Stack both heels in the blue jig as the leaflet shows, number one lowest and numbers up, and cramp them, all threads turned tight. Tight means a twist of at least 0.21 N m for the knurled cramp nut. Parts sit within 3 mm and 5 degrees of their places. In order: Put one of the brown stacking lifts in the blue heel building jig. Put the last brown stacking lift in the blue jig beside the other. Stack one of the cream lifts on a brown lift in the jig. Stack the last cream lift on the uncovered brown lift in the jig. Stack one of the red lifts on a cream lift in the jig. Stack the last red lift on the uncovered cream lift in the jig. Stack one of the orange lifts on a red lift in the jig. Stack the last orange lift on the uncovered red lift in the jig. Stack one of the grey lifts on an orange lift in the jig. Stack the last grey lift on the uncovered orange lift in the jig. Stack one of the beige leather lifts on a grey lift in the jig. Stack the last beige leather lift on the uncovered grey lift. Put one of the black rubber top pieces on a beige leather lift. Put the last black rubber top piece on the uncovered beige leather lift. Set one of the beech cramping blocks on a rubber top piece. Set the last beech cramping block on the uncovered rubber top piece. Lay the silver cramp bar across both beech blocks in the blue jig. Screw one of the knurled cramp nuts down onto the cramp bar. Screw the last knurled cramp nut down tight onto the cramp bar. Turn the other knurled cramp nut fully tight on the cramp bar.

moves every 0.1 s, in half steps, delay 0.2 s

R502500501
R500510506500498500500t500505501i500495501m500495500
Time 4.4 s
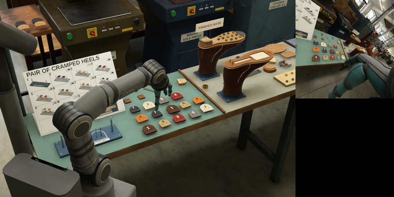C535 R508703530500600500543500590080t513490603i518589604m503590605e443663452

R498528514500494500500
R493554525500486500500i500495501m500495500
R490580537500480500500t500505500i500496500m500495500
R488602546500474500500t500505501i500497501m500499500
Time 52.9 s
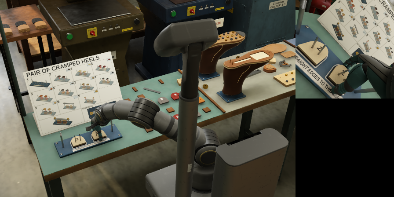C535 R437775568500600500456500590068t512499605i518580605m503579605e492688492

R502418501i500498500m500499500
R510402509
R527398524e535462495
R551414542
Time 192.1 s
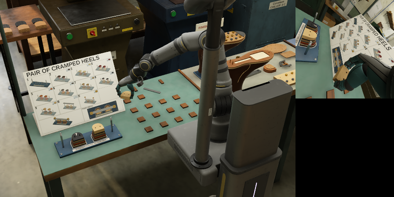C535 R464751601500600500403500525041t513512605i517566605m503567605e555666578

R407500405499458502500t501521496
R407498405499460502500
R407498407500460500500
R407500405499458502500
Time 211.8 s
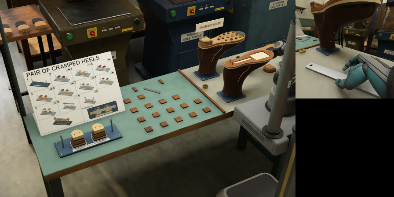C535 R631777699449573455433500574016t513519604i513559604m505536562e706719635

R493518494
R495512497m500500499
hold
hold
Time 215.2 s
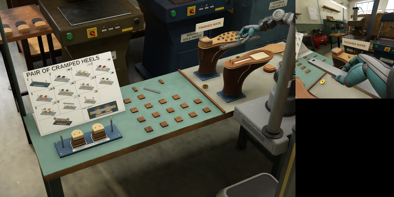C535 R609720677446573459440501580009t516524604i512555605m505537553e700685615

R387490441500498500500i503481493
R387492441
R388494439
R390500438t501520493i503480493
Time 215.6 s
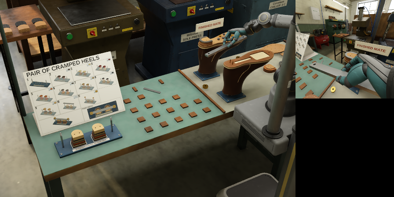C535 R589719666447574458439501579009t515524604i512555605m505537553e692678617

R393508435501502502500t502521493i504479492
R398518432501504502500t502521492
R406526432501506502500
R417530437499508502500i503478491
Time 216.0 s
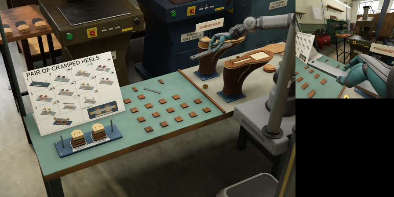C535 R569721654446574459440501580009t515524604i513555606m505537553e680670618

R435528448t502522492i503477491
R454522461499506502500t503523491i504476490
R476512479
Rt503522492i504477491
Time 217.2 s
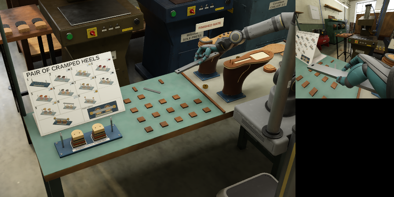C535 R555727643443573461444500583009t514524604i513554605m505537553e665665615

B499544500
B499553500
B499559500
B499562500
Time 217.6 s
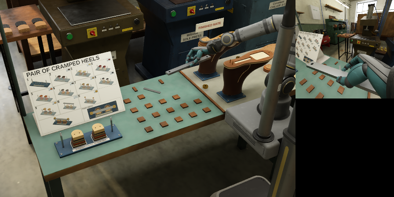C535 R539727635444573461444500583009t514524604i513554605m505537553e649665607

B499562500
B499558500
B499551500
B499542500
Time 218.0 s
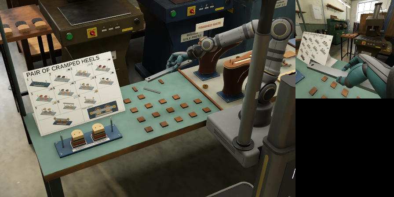C535 R515727623444573461444500583009t514524604i513554605m505537553e626665595

B500530500
R503496503500500500500 B500516500
hold
hold
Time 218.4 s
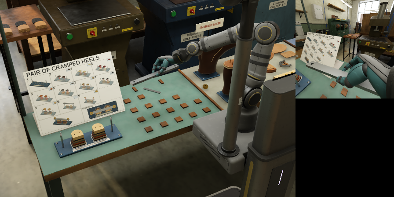C535 R502727616444573461444500583009t514524604i513554605m505537553e614665589

hold
hold
R486498490
R472498480500502500500
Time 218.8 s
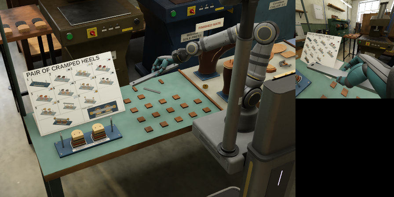C535 R503727617444573461444500583009t514524604i513554605m505537553e613664589

R448500461500504500500
R429502448500506500500
R414508436500506500500
R406510432499506502500
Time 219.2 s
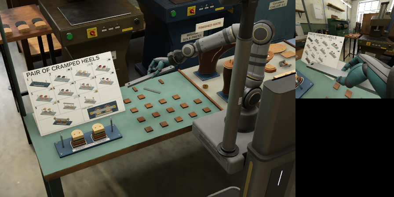C535 R495728611443573463445500584009t514524604i513554605m505537553e605662585

R404514431501506502500
R406520434501506502500
R406526434499506502500
R406532434498508499500
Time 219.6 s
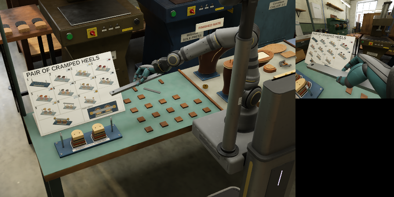C535 R478730598442573465448499586009t514524604i513554605m505537553e587662573

R404530431500508500500
R403528429501508502500e409564397
R402528431501508502500e415580397
R403528429499506502500e421596401
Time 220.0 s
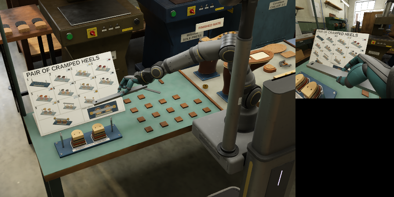C535 R460737586441574468452500588009t514524604i513554605m505537553e570669558

R403528429499506502500e426608410
R403526429501506502500e433620424
R408526432501506502500
R415528438501506502500
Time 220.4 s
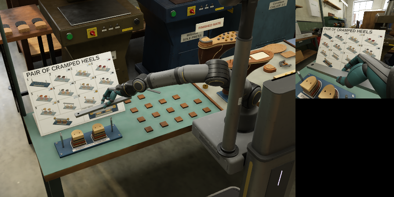C535 R442743573439574470456500590009t514524604i513554605m505537553e556688541

R436532454
R460534471499504502500
R482524489
R494514498
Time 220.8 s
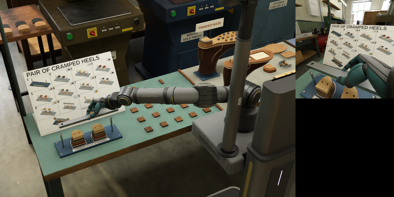C535 R429749563438574472458499591009t514524604i513554605m505537553e548706537

hold
R501500502
hold
hold
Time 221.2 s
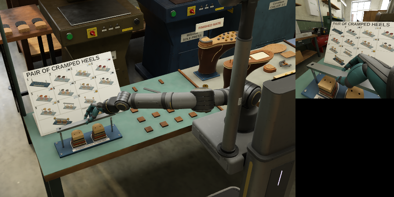C535 R428752562438573472459499591009t514524604i513554605m505537553e547708537

hold
hold
R503494505
hold
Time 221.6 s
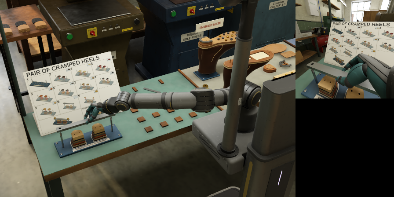C535 R428752563438573472459499591009t514524604i513554605m505537553e547708537

hold
hold
R501498502499498502500
R501498502501496504500
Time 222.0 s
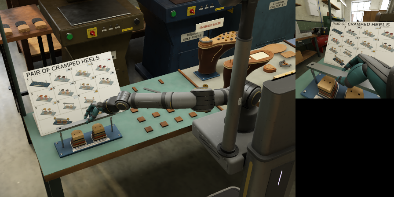C535 R428752563438573472459499591009t514524604i513554605m505537553e547708537

R501500502501496504500
R504500501501496504500
R504500501500496506500
R502500501500496506500
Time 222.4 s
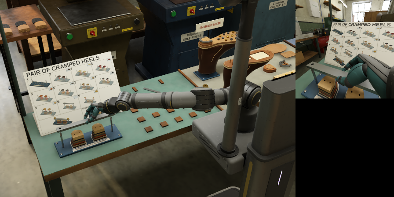C535 R428752563437572472457498590009t514524604i513554605m505537553e547707537

R502500501498496506500
R501500502499496504500
hold
hold
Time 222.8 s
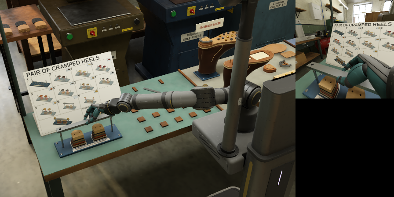C535 R428753563435570470455497589009t514524604i513554605m505537553e547705538

hold
R501500502
R501504502
R501506502500498500500t502522492
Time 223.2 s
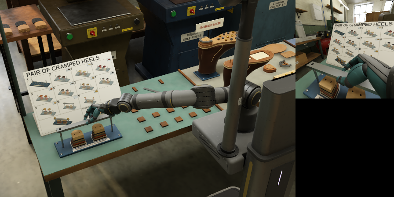C535 R428753563435569469454496589009t514524604i513554605m505537553e547705538

R503504503
R503506503
R503508503
R501508502
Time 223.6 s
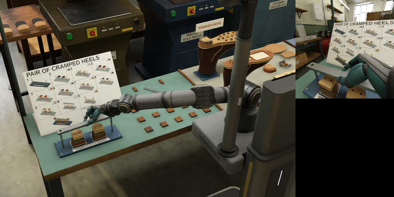C535 R428755563435570469453496588009t513524604i513554605m505537553e547705539

hold
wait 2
R501496502
R501492502
R501484502
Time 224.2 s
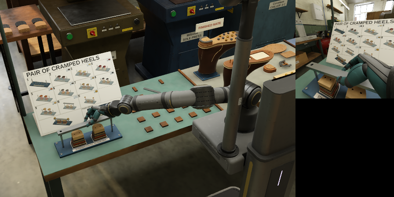C535 R428756563435569469453496588009t514524604i513554605m505537553e547706539

R501478502
R501474502
R501478502
R501484502
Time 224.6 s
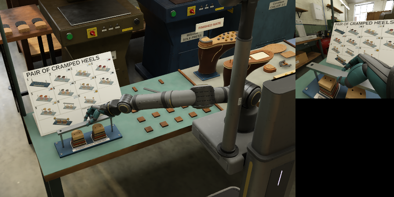C535 R428754563435570469453496588009t513524604i513554605m505537553e547705539

hold
hold
hold
R504498501498502501500
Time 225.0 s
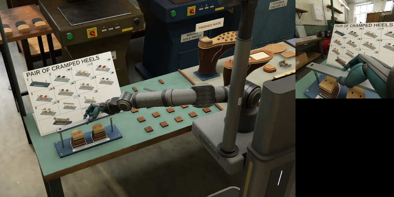C535 R428752563435570469454496588009t513524604i513554605m505537553e547704539

R504500501498504501500
R504502501496504501500
R504502501496504501500
hold
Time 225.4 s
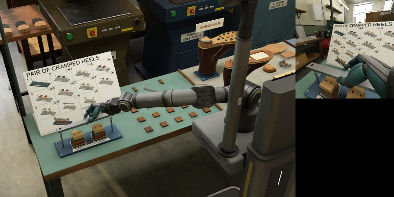C535 R428752562434569469455497589009t513524604i513554605m505537553e547705538

hold
hold
R501502502500502500500
R501506502
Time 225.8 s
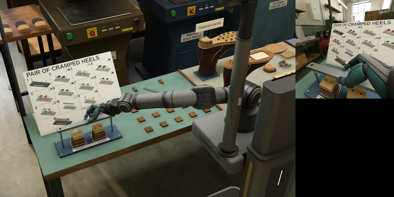C535 R428753562434568469456498590009t513524604i513554605m505537553e547705538

R502508501
hold
R503504503
R503504505
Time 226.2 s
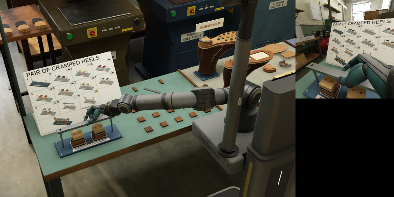C535 R428754562434568470457498590009t513524604i513554605m505537553e547707537

hold
R501500502
hold
R500496500
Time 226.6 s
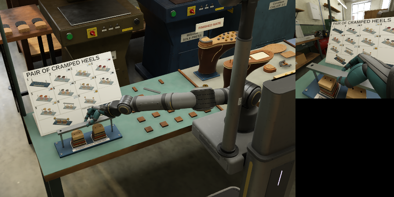C535 R428755563434568470457498590009t513524604i513554605m505537553e547707537

hold
R502496499
hold
R506496502
hold
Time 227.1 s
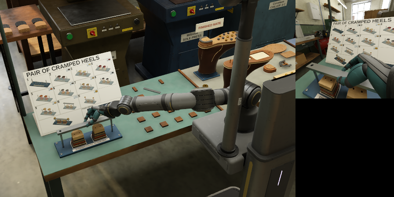C535 R428755562434568470457498590009t513524604i513554605m505537553e547707537

R505498505
hold
R502496507
R500496506
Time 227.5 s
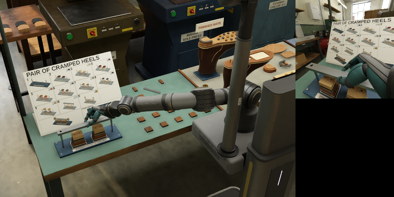C535 R428756562434568469457498590009t513524604i513554605m505537553e547707537

hold
R501496502
R500496500
R502496499
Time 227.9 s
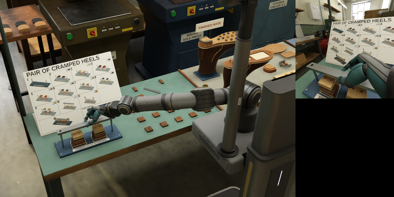C535 R428756563434568470457498590009t513524604i513554605m505537553e547707537

Rt504522492i504479492
R504496499
R506496502
R505498503t503525490i500476490
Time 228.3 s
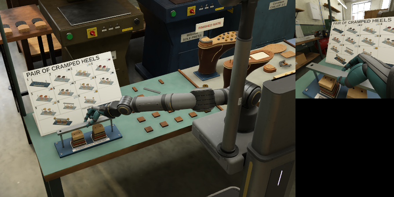C535 R428756562434568470457498590009t514524604i515554606m505537553e547707537

R505498505t503528489i500473488
R503498505t504529488i500472487
R501498504i501473487
Rt505526489i503475489
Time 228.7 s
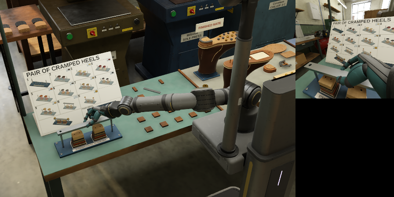C535 R429756562434568470457498590009t514524604i515554606m505537553e547707537

Rt504523491i503478491
R501496502t504521492i503480492
Rt503519493i502481493
hold
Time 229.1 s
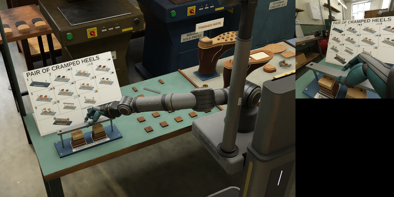C535 R428756562434568470457498590009t514524604i514555606m505537553e547707537

Ri502481493
R503500503t504518494i503482494
R503502503
R503502503
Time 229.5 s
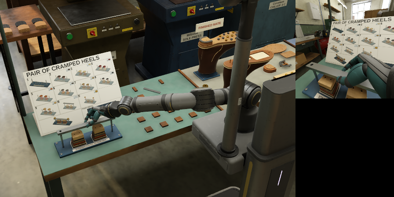C535 R428756562434568469457498590009t514524604i512555606m505537553e547707537

hold
hold
hold
R502508501t501509497i501490497
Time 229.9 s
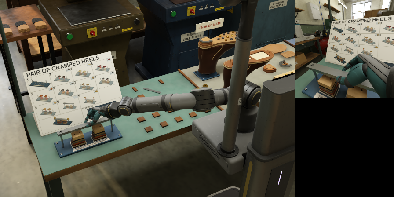C535 R428757562434568469457498590009t515524604i512555606m505537553e547708537

R502516501t499500500i500499500
R501522502t500499500i500501500
R501522502t501499500i500501500
R501518502t500498500m500499502
Rm500498504
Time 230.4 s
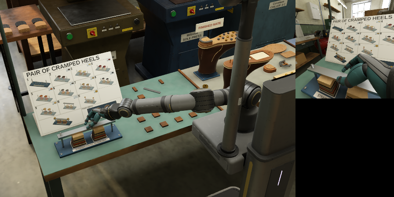C535 R428760562434568470457498590009t514524604i512555606m505537553e546709537

Rt499499500
Ri500499499
Rm500500502
Rt499497500i500502499
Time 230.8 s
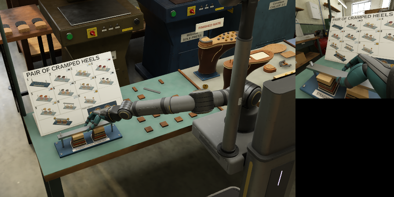C535 R428762562434568470457498590011t514522604i512557606m505535557e546710537

Rt499492500i500508499m500501503
R501492502t499489501i501512500m500501503
R501478502i500509500m500501504
R505462503t500495500i500504500
R518446511502500499500
